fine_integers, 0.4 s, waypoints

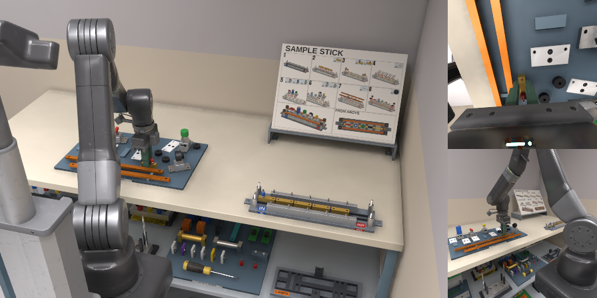R 510 83 35, 0 0 -100, 100 -1 0, 13. Base. Camera -699 -518 933, 81 23 -54, 26 -96 -1
50963,8280,3479,-22283,-22131,59,1319,0,0,0

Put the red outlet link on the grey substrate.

50800,7078,10196,-22292,-22134,44,17,-1,0,1
